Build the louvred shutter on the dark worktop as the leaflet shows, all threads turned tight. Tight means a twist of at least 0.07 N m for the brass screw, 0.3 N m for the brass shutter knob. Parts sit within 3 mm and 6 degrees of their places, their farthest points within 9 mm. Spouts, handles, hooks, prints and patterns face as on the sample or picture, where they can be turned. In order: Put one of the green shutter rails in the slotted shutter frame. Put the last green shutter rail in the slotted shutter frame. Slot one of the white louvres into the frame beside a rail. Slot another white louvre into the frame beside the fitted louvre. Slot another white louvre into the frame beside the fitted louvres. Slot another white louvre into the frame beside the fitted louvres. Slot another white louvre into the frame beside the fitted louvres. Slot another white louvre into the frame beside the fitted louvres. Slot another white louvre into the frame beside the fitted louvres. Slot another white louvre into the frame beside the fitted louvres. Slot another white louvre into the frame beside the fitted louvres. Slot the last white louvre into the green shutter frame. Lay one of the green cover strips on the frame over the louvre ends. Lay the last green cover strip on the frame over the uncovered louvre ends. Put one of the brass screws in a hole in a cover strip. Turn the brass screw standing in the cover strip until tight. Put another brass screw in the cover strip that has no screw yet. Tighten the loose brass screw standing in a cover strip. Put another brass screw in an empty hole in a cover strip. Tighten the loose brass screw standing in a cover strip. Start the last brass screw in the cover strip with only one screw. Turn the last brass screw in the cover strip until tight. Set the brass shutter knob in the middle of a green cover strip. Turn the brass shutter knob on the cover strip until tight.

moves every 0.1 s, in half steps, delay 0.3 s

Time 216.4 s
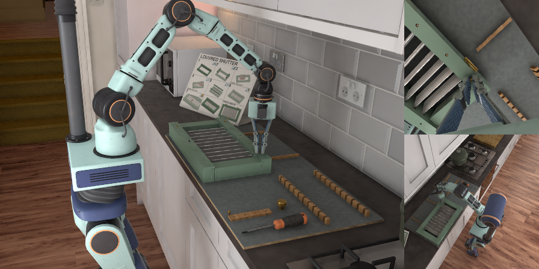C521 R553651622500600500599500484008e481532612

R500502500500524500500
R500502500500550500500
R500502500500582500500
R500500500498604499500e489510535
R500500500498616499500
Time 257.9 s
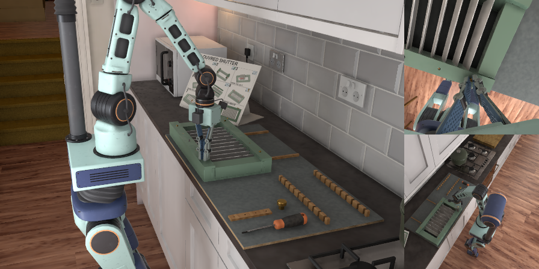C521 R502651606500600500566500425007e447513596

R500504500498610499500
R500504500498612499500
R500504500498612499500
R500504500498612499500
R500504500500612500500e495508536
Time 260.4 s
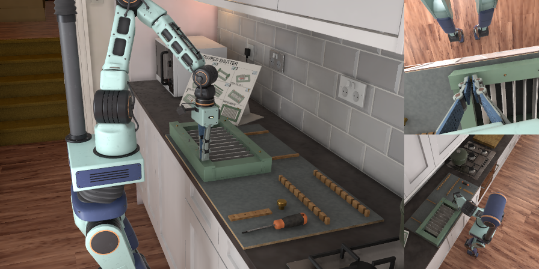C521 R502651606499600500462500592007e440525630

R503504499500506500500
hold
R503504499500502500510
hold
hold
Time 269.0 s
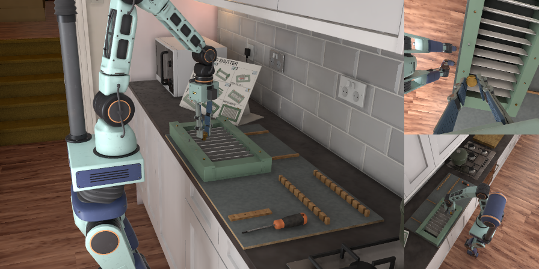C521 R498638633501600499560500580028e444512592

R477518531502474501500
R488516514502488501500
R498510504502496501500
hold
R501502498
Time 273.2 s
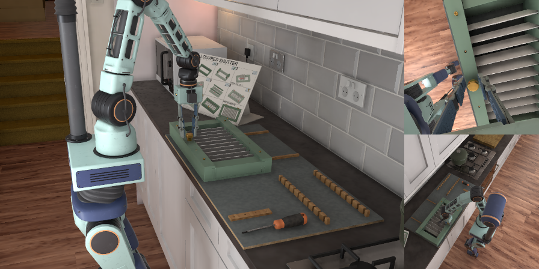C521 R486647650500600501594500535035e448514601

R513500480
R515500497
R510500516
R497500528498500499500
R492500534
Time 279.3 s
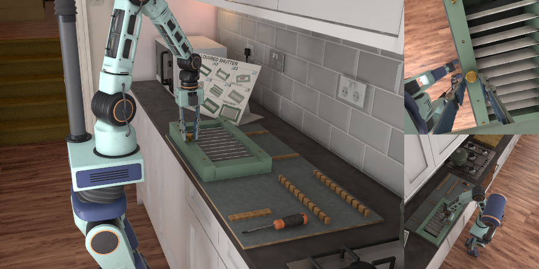C521 R489647644500600500594500535035e448514600

R490500533
R486500518
R483500502
R490500484
R503500472
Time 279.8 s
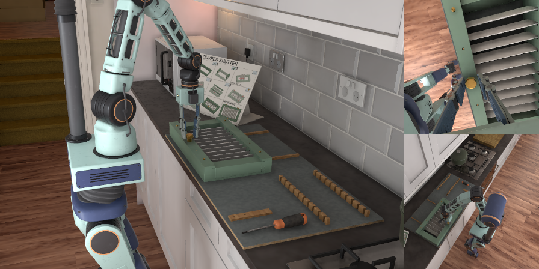C521 R487647651500600499594500535035e449515603

R508500463
R508500466
R513500480
R517500498
R510500516
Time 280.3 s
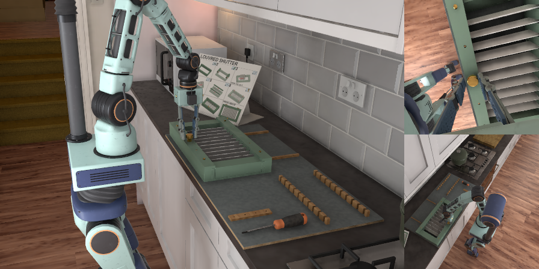C521 R488647646501600501594499535035e447514599

R495500527
R492500534
R490500533
R486500518
R483500502
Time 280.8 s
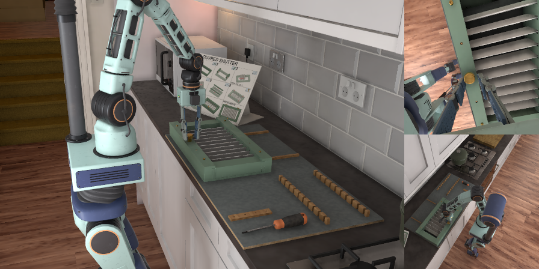C521 R489647648500600500594500535035e449515602

R490500484
R503500472
R508500463
R508500466
R513500480
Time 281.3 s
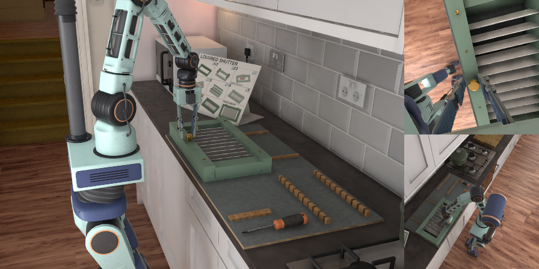C521 R487647648501600500594499535035e447514601

R515500497
R510500516
R497500528
R491500536
R489500535
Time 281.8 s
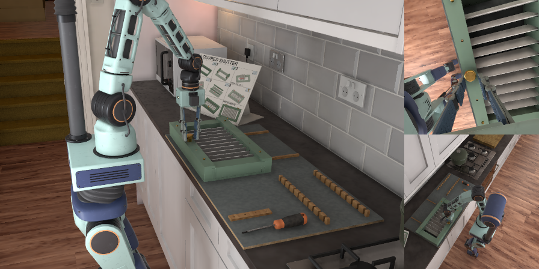C521 R490647645500600500594500535035e449514600

R485500520
R483500502
R490500484
R503500472
R508500462
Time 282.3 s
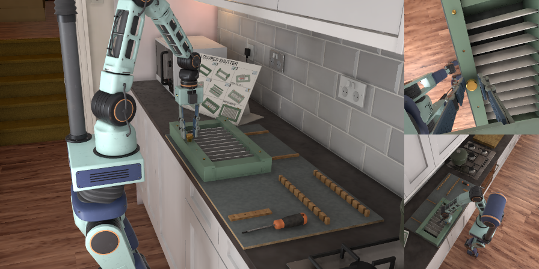C521 R487647651500600500594500535035e448515602

R510500463
R514500478
R518502496
R510502516
R495500527
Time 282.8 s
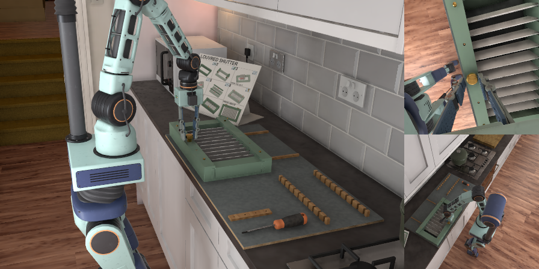C521 R488647645500600501594499535035e447514599

R492500537
R491500536
R485500521
R482500504
R490500484
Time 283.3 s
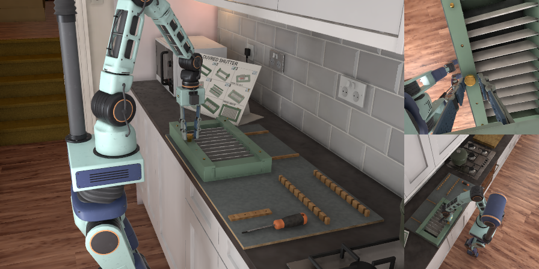C521 R488648650500600499594501535035e450515603

R505500473
R508500462
R509500464
R513500480
R517500498
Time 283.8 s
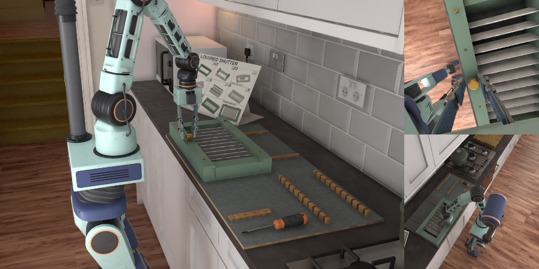C521 R487648648500600500594500535035e448514600

R510500516
R497502523
R492500520
R492500512
R494500504
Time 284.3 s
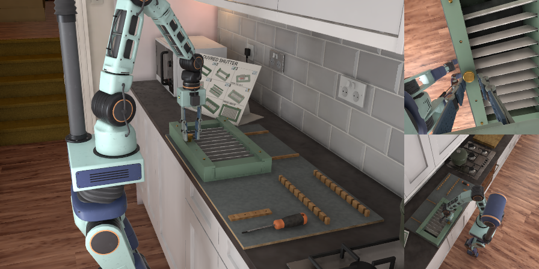C521 R489648646500600499594501535035e449515601

hold
hold
hold
R500500500500500500503
hold
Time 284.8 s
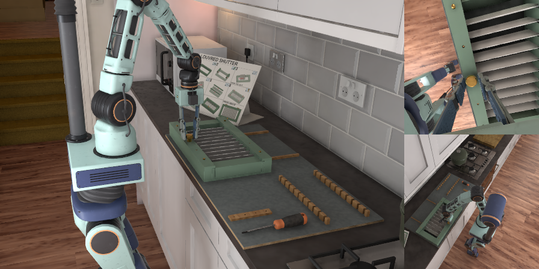C521 R488648648500600500594500535035e449515601

R501500498
hold
hold
hold
R500500500500500500490
hold
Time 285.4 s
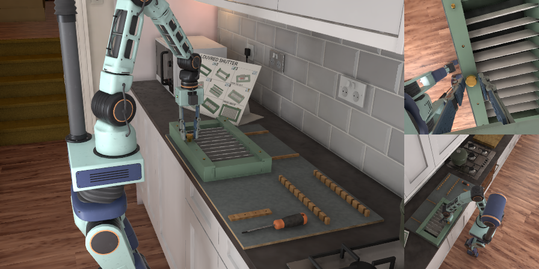C521 R488648648500600500594500535038e448515601

hold
hold
R500500500500512500500
R500500500500534500500
R500500500500564500500
R500500500500590500500
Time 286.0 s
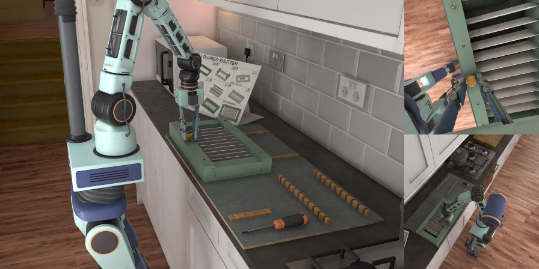C521 R488648647500600500594500534029e448515601

R502500501501606498500
R502500501501612498500
R504500502500614500500e489500512
R504500502500612500500
R505500503499612497500
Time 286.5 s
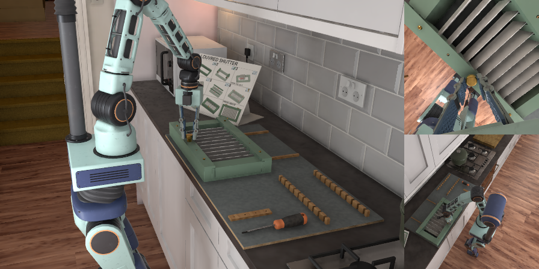C521 R488648647500600500592500462029e447514602

R504500500499612497500
R504500500501612498500
R503500499500612500500
R501500498500612500500
R503500499500612500500
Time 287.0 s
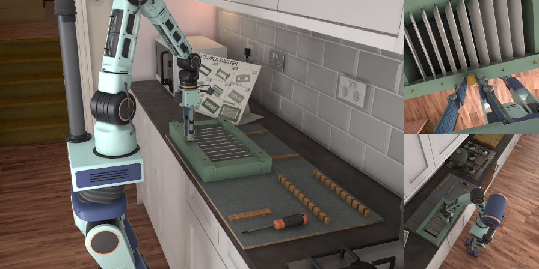C521 R488648648500600500503500400029e445515604

R501500498500612500500
R500500500498612499500
R499500502498612499500
R500500500501612498500
R500500500501600498500
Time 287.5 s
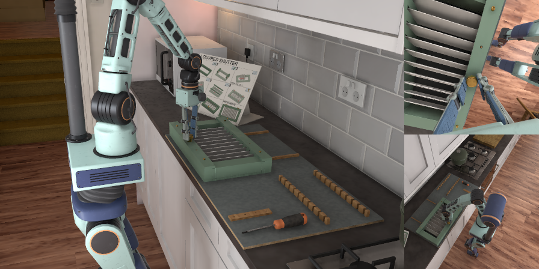C521 R488648647500600500421500439029e443515606

R501500503501578498500
R501500503500550500490
R502500501500522500490
R502500501500506500490
hold
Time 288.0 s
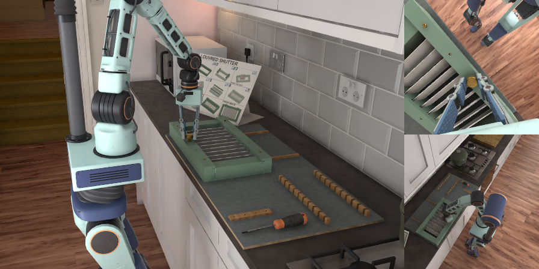C521 R488648647500600500402500520029e441515608

hold
hold
R502502501
hold
R502504501501508498500
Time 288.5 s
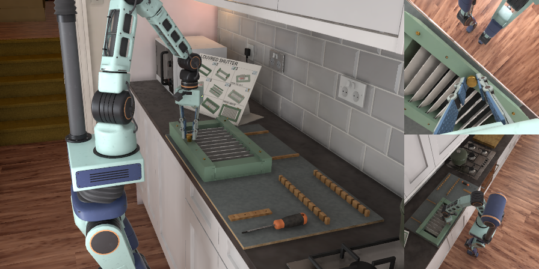C521 R488648647499600500403500525028e441515608

R502504501501520498500
R502504501501530498500
R502504501501534498500
R502504501501530498500
hold
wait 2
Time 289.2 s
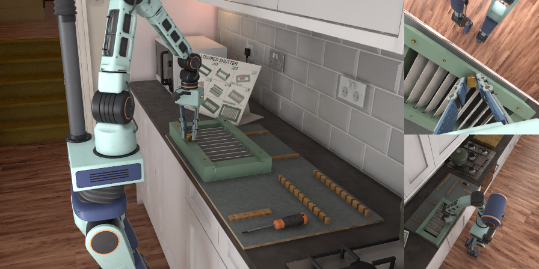C521 R488648647499600500409500542028e441515608

R502504501501506498522
hold
hold
hold
R498500499500502500500
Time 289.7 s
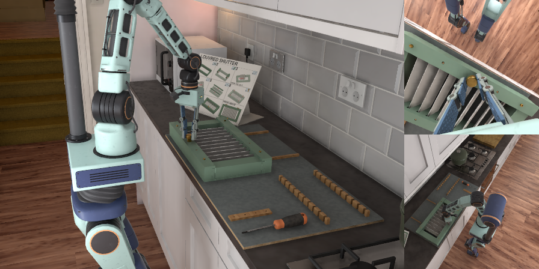C521 R488648648500600500411500546035e441515608

R500500500
R500496500
R500488500
R502474496
R504460493500498500500
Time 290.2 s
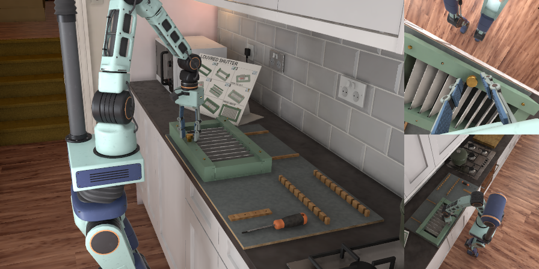C521 R488648648500600500412500547050e441515608

R504464493500496500500
R500482496
hold
R501500498498500499540e507500495
R508484480498492499540
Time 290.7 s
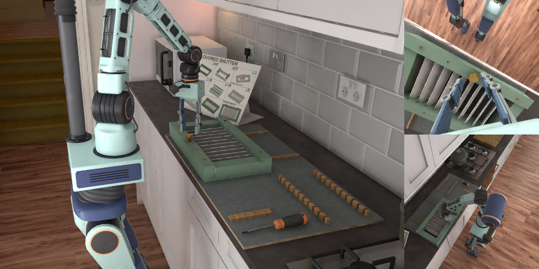C521 R488640646500600501411500545050e439513601

R522466453500482500540
R532464424501472503540
R540472404499464502540
R546480393500460500540
R549484388500458500540
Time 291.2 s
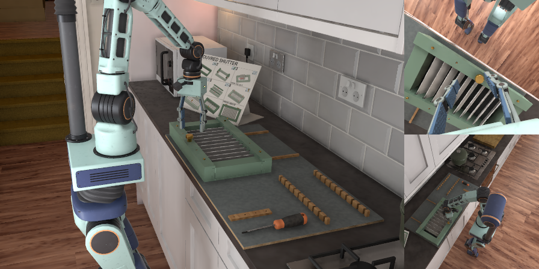C521 R493635637500600500406500534084e438512593

R548484385498458499500
R549484388498458499500
R550484386497456501500
R550486386497458501500
R546486398498462499500
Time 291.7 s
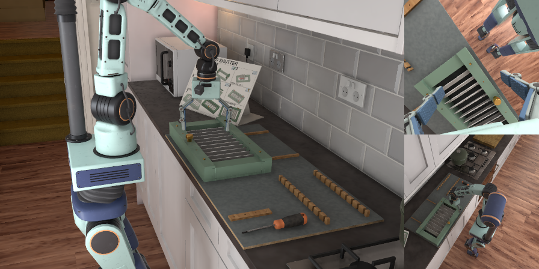C521 R507629603500600501400500491138e437511582

R539488412498468499500
R528492438498476499500
R517496462498486499500
R510498480496494498500
R505500496498498499500
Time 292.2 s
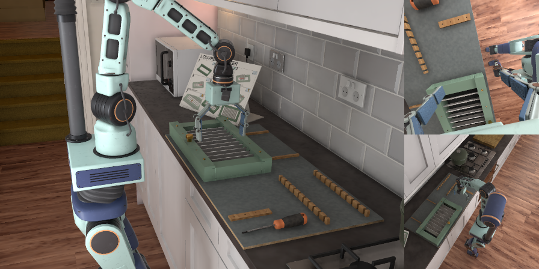C521 R517626580500600501408500462138e442511585

R502500501
hold
hold
hold
hold
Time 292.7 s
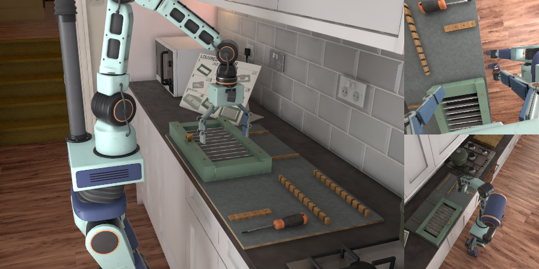C521 R518626578500600500408500460138e443512586

hold
hold
hold
hold
hold
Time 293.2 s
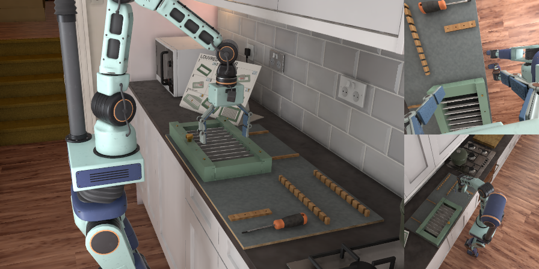C521 R518626578500600500408500460138e443512586

hold
hold
hold
hold
hold
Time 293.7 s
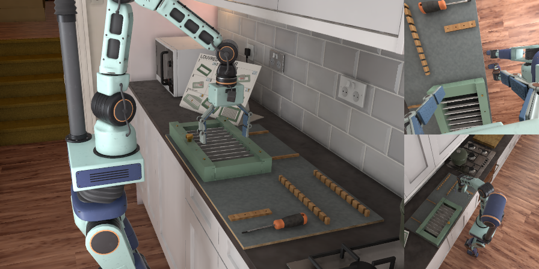C521 R518626578500600500408500460138e443512586

done
